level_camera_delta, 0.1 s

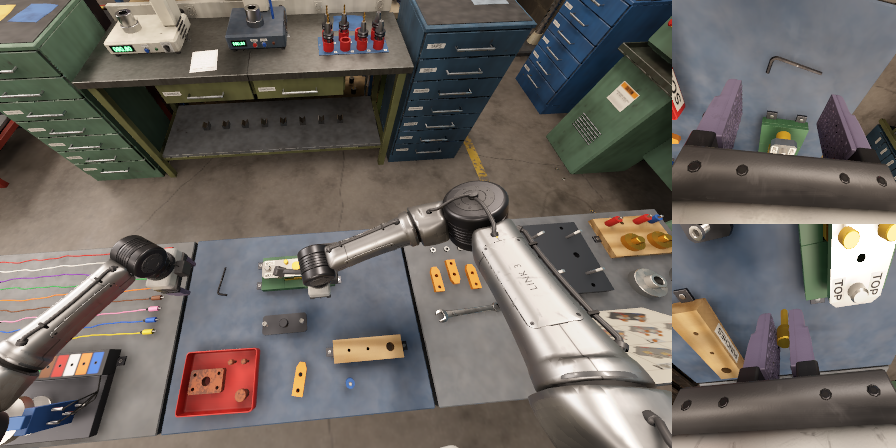R -42 690 167, 1 100 0, -8 0 100, 13. L -420 671 182, 0 100 0, -8 0 100, 70. Base. Camera 1690, 0 89 46, 100 0 0

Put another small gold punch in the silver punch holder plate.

R449494524500500500487 L500500500500500500500 B500500500
